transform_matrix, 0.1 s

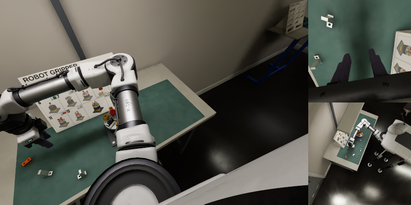R 588 309 969, -1 -1 -100, 95 30 -1, 37. Base. Head -21 51. Camera 241 -27 1470, 59 -22 -78, -36 -93 0
matrix: -0.305 0.952 -0.005 0.588 0.952 0.305 -0.007 0.309 -0.005 -0.007 -1.000 0.969; gripper: 0.037
base: 0.000 0.000 0.000
head: -0.365 0.889

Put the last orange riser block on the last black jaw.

matrix: -0.427 0.904 0.007 0.588 0.904 0.427 -0.002 0.370 -0.005 0.005 -1.000 0.946
